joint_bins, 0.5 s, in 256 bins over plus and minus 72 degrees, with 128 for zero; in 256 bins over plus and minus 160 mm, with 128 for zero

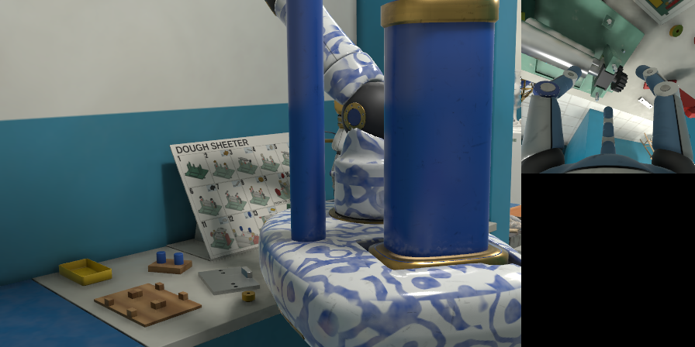R joints -29 43 -55 111 48 46 8, 502 -108 149, 8 -5 -100, 51 -86 8, 91, tips 0 -53 151, 47 27 152, -46 27 152. Torso joints 589. Base. Camera -886 366 407, 97 -17 -15, -18 -98 -3

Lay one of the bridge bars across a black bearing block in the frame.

128 128 128 128 128 128 128 254 128 119 126 134 131 126 122 131 126 128 128 128 128
